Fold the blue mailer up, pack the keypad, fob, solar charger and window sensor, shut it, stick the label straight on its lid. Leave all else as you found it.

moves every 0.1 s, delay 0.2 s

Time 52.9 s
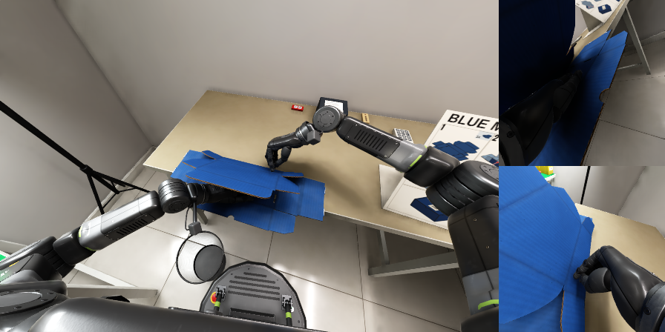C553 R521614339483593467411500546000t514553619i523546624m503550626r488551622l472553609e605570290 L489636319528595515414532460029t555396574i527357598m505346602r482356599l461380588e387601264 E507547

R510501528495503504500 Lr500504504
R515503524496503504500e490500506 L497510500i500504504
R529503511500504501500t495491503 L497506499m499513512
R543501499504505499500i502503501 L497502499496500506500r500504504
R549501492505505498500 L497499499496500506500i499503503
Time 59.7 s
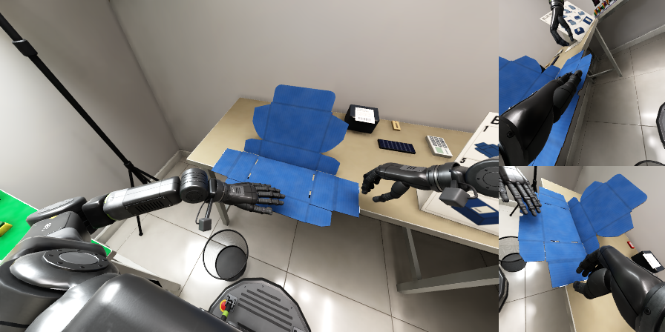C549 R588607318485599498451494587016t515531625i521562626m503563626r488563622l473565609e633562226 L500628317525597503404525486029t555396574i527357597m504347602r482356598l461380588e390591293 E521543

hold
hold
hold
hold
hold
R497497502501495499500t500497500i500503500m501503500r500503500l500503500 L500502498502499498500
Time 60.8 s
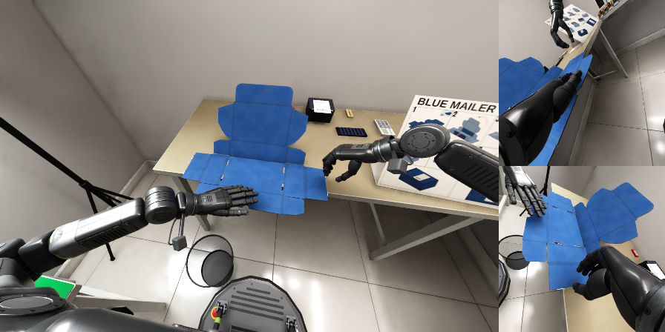C549 R567606335488599495427494568022t515528625i521565626m504565626r488566622l473568609e631563255 L484630314527595513411530466029t555396574i527357597m504347602r482356598l461379588e379591267 E510543

R494494504501489498500t500493500i500506500m500506500r500506500l500506500 L501505495504497495500
R493494504501490499500t500499500i500501500m500501500r500501500l500501500 L501505496504497495500
R493494505501490499500t500494500i500506500m500506500r500506500l500506500 L501505496505497496500
R494494505501489499500t500499500i500501500m500501500r500501500l500501500 L500505496505497496500
R493494505501489499500t500494500i500506500m500506500r500506500l500506500 L500505494505498496500
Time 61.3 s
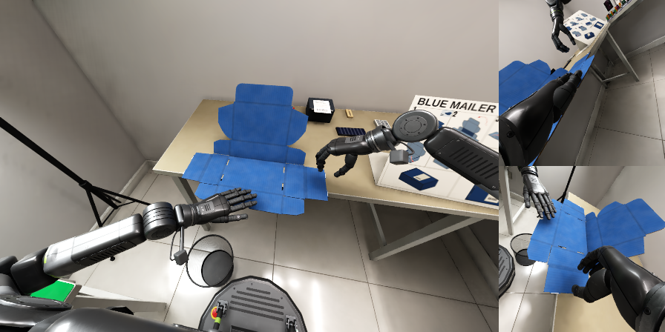C549 R564603337491599495415495552034t515523625i521571626m504571626r488572622l472574610e627563262 L485633312534591522416540464029t555396574i527357597m504347602r482356598l461379588e378593259 E510543

R492495505501491498500t500499500i500501500m500501500r500501500l500501500 L501506493505498496500
R487496505502494498500t500494500i500506500m500506500r500506500l500506500 L501507491505499496500
R482498505504496498500t500499500i500501500m500501500r500501500l500501500 L501508489505499496500
R479499505504498498500t500493500i500506500m500506500r500506500l500506500e492497511 L501508488506500496500l500501501
R479500506504498498500t500499500i500501500m500501500r500501500l500500499e492496511 L501508488506500497500l499498497
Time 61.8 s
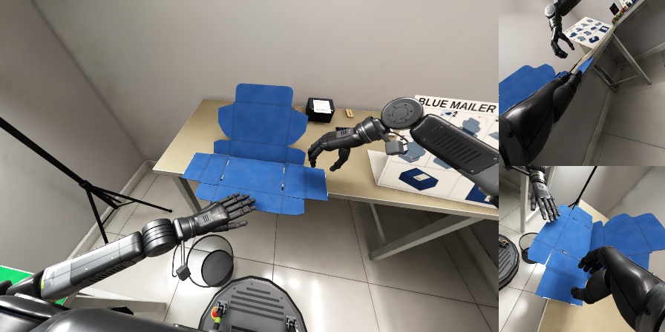C549 R559601341495600496407497535045t515517625i521577626m504577626r487578622l472580610e622563270 L485636309541585533421551465029t555396574i527357597m504347602r482356598l461379588e379597249 E510543

R479499507504498498500t500494500i500506500m500506500r500506500l500505499 L501508488505500497500
R479500506504498498500t500498500i500501500m500501500r500501500l500501500 L502508488505499496500
R479499506504498499500t501493500i500506500m500506500r500506500l500507500 L502507489506499496500
R479499506504498499500t501498500i500502500m500502500r500502500l500502500 L502507489506500496500
R479499506504498498500t500493500i500507500m500507500r500507500l500506499 L502508491505500497500l500498497
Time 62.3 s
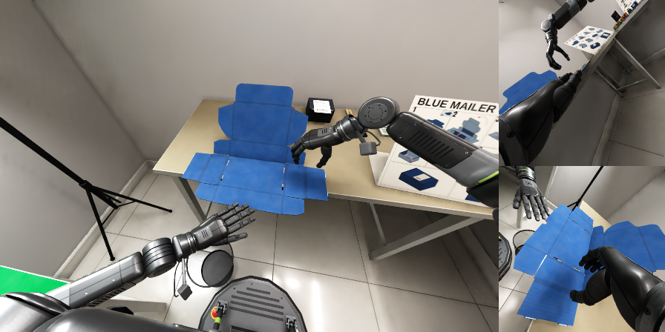C549 R548601344499600503405498532055t514512625i521582626m504582626r487583622l472585609e618562276 L486640303546579541425559470029t555396574i527357597m504347602r482356598l460380588e381600238 E510543

R479499506504498498500t500497500i500502500m500502500r500502500l500502500 L502510492505499497500
R479499506504498498500t500492499i500507499m500507499r500507500l500506498 L503513496505498497500
R480499506504498498500t500496499i500503499m500504499r500503500l501502499 L504516501504498498500
R479500506504498499500t500492500i500508500m500508500r500508500l500507497 L504517504504497499500
R479501507504498499500t500498500i500502500m500502500r500502500l500504499e488498510 L504517505503497499500
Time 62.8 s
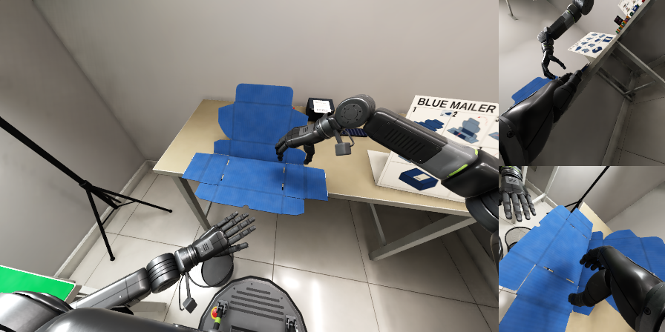C549 R536601349502599511404499527071t515504624i521590626m504590625r487590622l472591609e611562283 L488646300550571550430567475029t555396574i527357597m504347602r482356598l461380588e384603231 E510543

R478507508504498498500t500494500i500506500m500506500r500506500l499507497e486499511 L504514506502498499500
R477515509504499499500t500497500i500503500m500503500r500503500e484505511 L503508508502499500500
R475527511504499499500t500492500i500505501m500508500r500508500l500507497e480513511 L502503510501499500500
R476535512503498499500t500491499i500508499m500509500r500508500l500507496e479517510 L502500511
R483535508r500508500 L502498510
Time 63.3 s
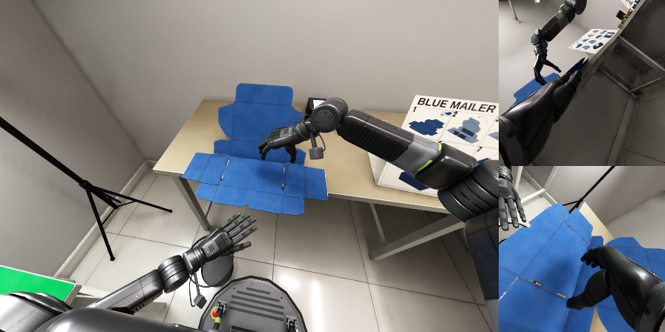C549 R524606354505598518403500525087t515496624i521598626m504597625r487598622l472598606e603562289 L489653303549567555432569476029t555396574i527357597m504347602r482356598l461380588e390609230 E510543

R494530503501500500500 L502497508
R499521500 L503496507
R501516499i500501500 L503497506
R501513499 L502497507
R501511499 L501497507
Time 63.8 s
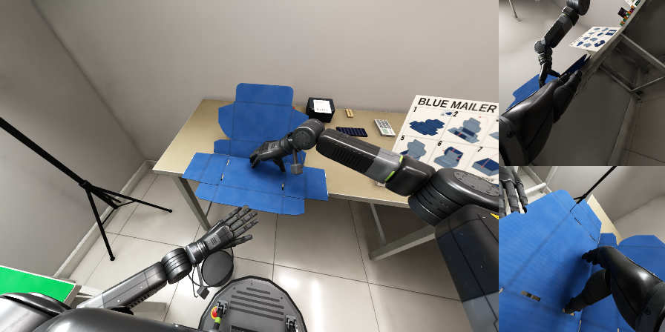C549 R518621356505598520403501523096t515488623i521605625m504606625r487607622l473601604e596570292 L490653308549567555432569476029t555396574i527357597m504347602r482356598l461380588e391611233 E510543

R501510499i500501500 L501498505
Rm501501500
L500500501
Rm501502501
Rt502501501
hold
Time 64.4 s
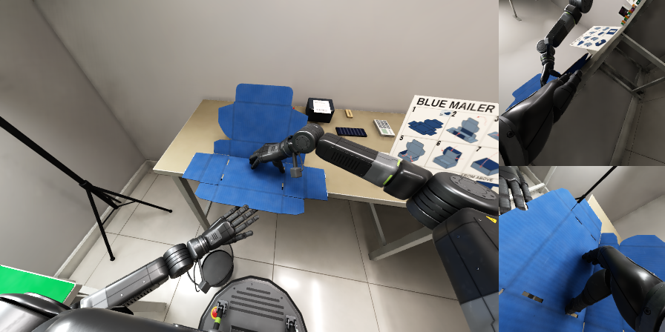C549 R517623357503598521403498523096t514487623i521605625m503605625r487607622l473601604e596573292 L491652311549567555432569476029t555396574i527357597m504347602r482356598l461379588e391611236 E510543

Ri500502499 L500500502
Rm502503500
Rt502501501i500503499 L501500502
Ri501504499m502504500
L500500501
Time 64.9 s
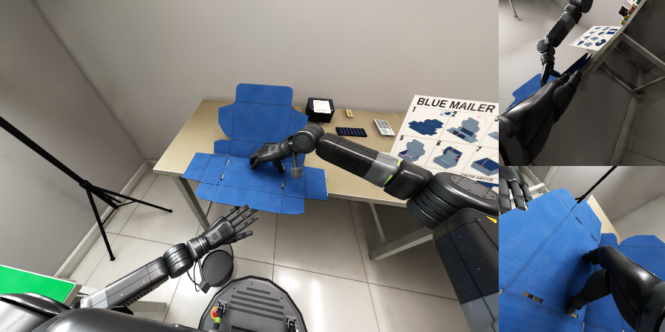C549 R517623357503598522403498523096t515488623i521604625m504605625r487607622l473601604e596573292 L491652311549567556432569476029t555396574i527357597m504347602r482356598l461379588e391611237 E510543

hold
L500493501500499501500
Rt502502501m501504501 L500482501500498502500
L500475502500498503500
Ri500502499 L500473505500498503500r500498497l500501500
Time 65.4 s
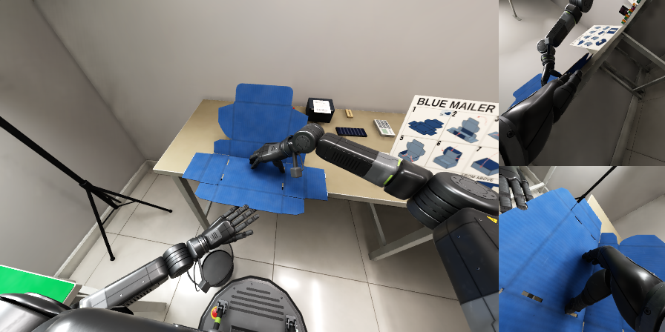C549 R518623357503598522403498523096t515487623i521606624m504605625r487607622l473601604e596573292 L491650312548568556432569475029t555396574i527357597m504347602r482356599l461379588e391611236 E510543

R501511499m501505500 L502475509499498502500r499496496l499498497
L503478513498497501500r498495495l499497495
L504479516497497501500r497494493
Rt504503501 L504481519495498502500r495494493
Ri503503499m499498500 L505483521494498502500l497496494
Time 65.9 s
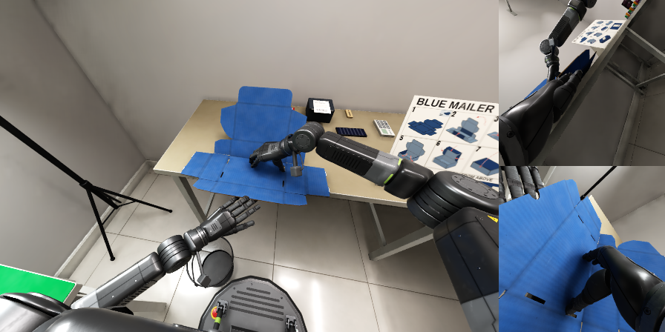C549 R517622358504597522403498523096t513487622i519605624m505609626r487607622l473601604e596572292 L491639315542571556430565471029t555396574i527357597m504347602r486358601l462380589e392612235 E510543

Rt506504502m499497500 L505487522493497502500r494494493l497496494
Rt506505502m499496500 L505491522491497503500r493495493l497497494
Rt506505502i505503499 L504493520488498505500r493494492l499500499
Rt506504502i505503499 L502496517486499506500r491496494l500501500
Rm500496501 L500498513484500507500r491499498l500499498
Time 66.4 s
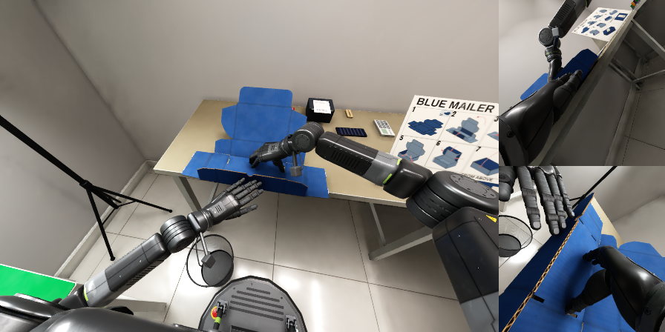C549 R517623358504598521403499523096t515488623i520606624m504609625r487607622l473601604e596572292 L493632323536579549427557462029t555396574i527357597m504347602r487353595l460378586e395615244 E510543

Rm500495501 L499501510483500507500r492499498l500498497
L499502508484500507500r494502502l500497496
Rt503504501m500494501 L499503507485499507500r497503504
L500504506484499508500r498504505l499497496
Rm500493501 L499505503489501504500m498502503r498505507l498498495
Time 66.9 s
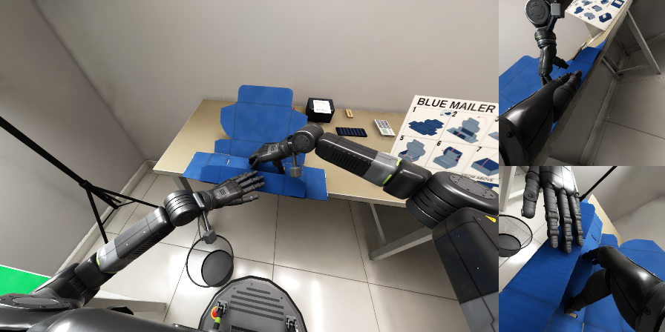C549 R517623357504598521403499523096t516488623i521606624m504609625r487607622l473602604e596573292 L492632327528592529422539451030t555396574i527357597m505346600r479350590l461379588e397614260 E510543

Ri503502499 L496504497497505498500r498506508l497498495
Rm500493502 L494502493503507494500m498503504r499507509l497498495
Rt503505502 L494498490506508492500r500505506l498498495
L494498485506508491500m501500500r501505506l500498497
L494503478505508492500r501505506l500499498
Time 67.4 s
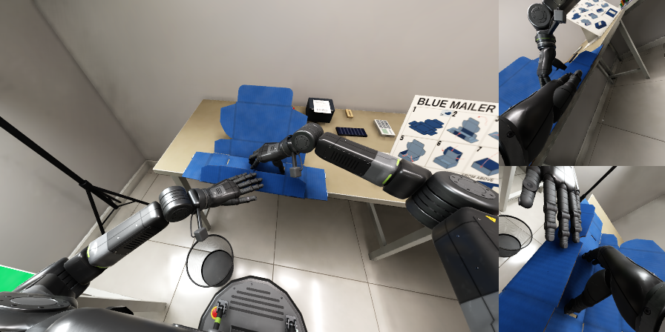C549 R517623357504598521403499523096t516487623i522605624m504607625r487607622l473602604e596572292 L491630324533591524419540457029t555396574i527357597m504347603r479353594l460377586e392610262 E510543

Rm500494501 L493506478503507493500r501505505
Rt502506501i502503498 L492505486501505495500r501503503l500499499
Rm501493501 L490503493500504497500m500500499r502499499e483472507
Rt502506502 L490502494500505497500r502496497l500498497e486473508
Ri501504498 L489502496500503497500r501497497l500498497e488475506
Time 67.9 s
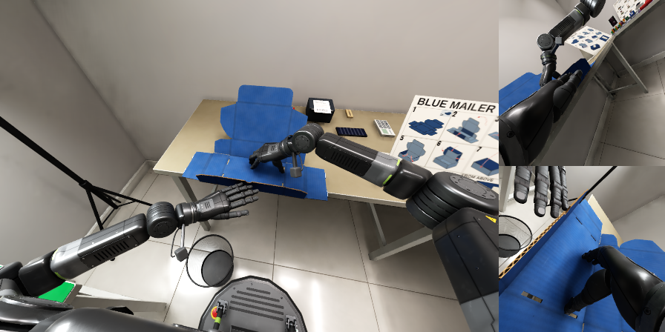C549 R517623357504598522403498523096t516487623i522605624m504607625r487607622l473602604e596573292 L487631315548584526421554470029t555396574i527357597m505347603r481359601l460378586e380596257 E510543

Rm500493502 L485503501500502498500e493488495
Ri501505498 L481502505500503498500l500499498e497502483
Ri501506497 L481499505500504496500r500501500e500508479
Rt501506501 L481498506501504496500r500501500e501508481
L478499507501505496500r500496495l499498497
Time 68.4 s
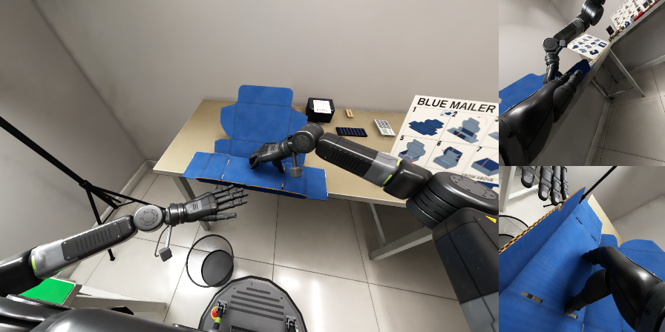C549 R517623357504598522403498523096t516488623i521606624m504607625r487607622l473602603e596573292 L479632315553581523422558476029t555396574i527357597m505347602r483358602l461378586e375587256 E510543

Ri501505497 L468500509501507496500
Rm501493502 L461499511501508495500
Rt502507502 L474499508500506496500
Rt502507502i501505497m502492502 L492500503r500501500
Lr499497496
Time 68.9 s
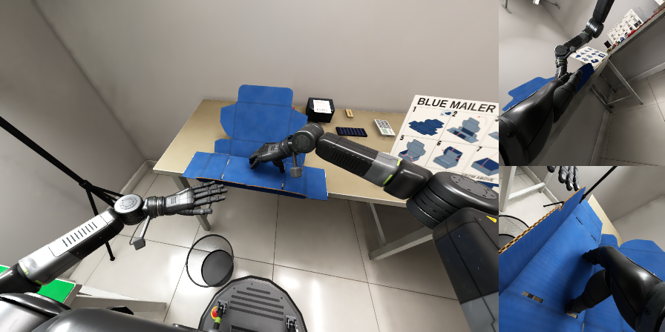C549 R517623357504598522403499523096t515488623i521607624m503607625r487607622l473602603e596573292 L463631319563576518426565486029t555396574i527357597m505347602r483358601l460378587e376592246 E510543

Rt502505501
hold
Ri500505497m502492501
Lr500497496
hold
Lr500501500
Ri500504498 Lr500497496
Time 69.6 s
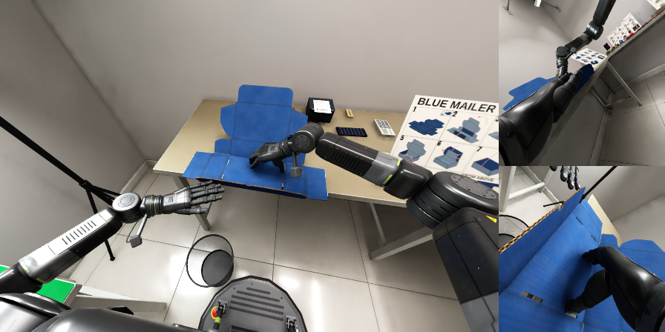C549 R517623357504598522403499523096t515488623i522608623m504607625r487607622l472603603e596572292 L462631319563575517426565486029t555396574i527357597m505347602r483358601l460378587e376593246 E510543

Rt501504501
hold
Rm502491502
hold
Ri500504498
hold
Ri500503498
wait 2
Li500501501l500499498
Lt501504504i496513513m499509509r499500500
